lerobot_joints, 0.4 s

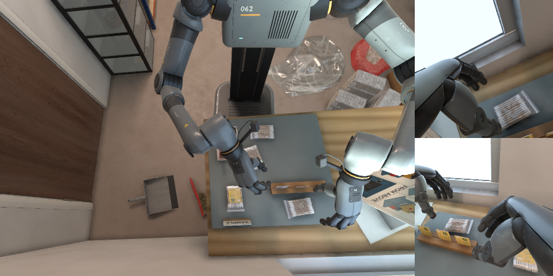R joints 34 30 -18 97 -127 67 -138, 591 10 127, -7 63 -78, 100 9 -1, 26, tips 17 26 124, 25 68 125, 6 68 125, -13 40 67. L joints 52 57 -37 89 -127 71 -128, 662 178 114, 4 -18 -98, -98 -22 0, 71, tips 17 -3 124, 28 -91 124, 6 -90 125, -17 -91 121. Torso joints 561. Base. Camera 713 -107 786, -34 -9 -94, -8 99 -7
{"right_j1.pos": 34.3, "right_j2.pos": 29.5, "right_j3.pos": -18.4, "right_j4.pos": 97.4, "right_j5.pos": -126.9, "right_j6.pos": 66.8, "right_j7.pos": -138.1, "right_grip.pos": 27, "right_thumb_x.pos": 17.0, "right_thumb_y.pos": 25.5, "right_thumb_z.pos": 123.7, "right_index_x.pos": 25.5, "right_index_y.pos": 68.4, "right_index_z.pos": 124.7, "right_middle_x.pos": 5.6, "right_middle_y.pos": 68.1, "right_middle_z.pos": 124.8, "right_ring_x.pos": -13.1, "right_ring_y.pos": 40.4, "right_ring_z.pos": 66.8, "left_j1.pos": 52.1, "left_j2.pos": 57.0, "left_j3.pos": -37.2, "left_j4.pos": 89.2, "left_j5.pos": -126.7, "left_j6.pos": 71.2, "left_j7.pos": -128.2, "left_grip.pos": 74, "left_thumb_x.pos": 16.9, "left_thumb_y.pos": -3.2, "left_thumb_z.pos": 123.7, "left_index_x.pos": 27.6, "left_index_y.pos": -90.5, "left_index_z.pos": 124.4, "left_middle_x.pos": 5.6, "left_middle_y.pos": -90.4, "left_middle_z.pos": 124.7, "left_ring_x.pos": -16.5, "left_ring_y.pos": -90.7, "left_ring_z.pos": 121.0, "t1.pos": 560.6, "forward.pos": 0.0, "left.pos": 0.0, "turn_left.pos": 0.0}

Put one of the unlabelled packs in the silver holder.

{"right_j1.pos": 37.9, "right_j2.pos": 26.5, "right_j3.pos": -21.2, "right_j4.pos": 92.1, "right_j5.pos": -129.1, "right_j6.pos": 65.4, "right_j7.pos": -139.2, "right_grip.pos": 28, "right_thumb_x.pos": 17.1, "right_thumb_y.pos": 25.3, "right_thumb_z.pos": 123.7, "right_index_x.pos": 25.4, "right_index_y.pos": 68.5, "right_index_z.pos": 124.7, "right_middle_x.pos": 5.6, "right_middle_y.pos": 68.5, "right_middle_z.pos": 124.5, "right_ring_x.pos": -13.1, "right_ring_y.pos": 40.7, "right_ring_z.pos": 67.0, "left_j1.pos": 52.2, "left_j2.pos": 56.4, "left_j3.pos": -38.4, "left_j4.pos": 88.8, "left_j5.pos": -128.5, "left_j6.pos": 71.0, "left_j7.pos": -127.9, "left_grip.pos": 73, "left_thumb_x.pos": 17.1, "left_thumb_y.pos": -3.6, "left_thumb_z.pos": 123.4, "left_index_x.pos": 27.3, "left_index_y.pos": -90.6, "left_index_z.pos": 124.2, "left_middle_x.pos": 5.6, "left_middle_y.pos": -90.3, "left_middle_z.pos": 124.7, "left_ring_x.pos": -16.9, "left_ring_y.pos": -90.5, "left_ring_z.pos": 121.0, "t1.pos": 561.2, "forward.pos": 0.0, "left.pos": 0.0, "turn_left.pos": 0.0}
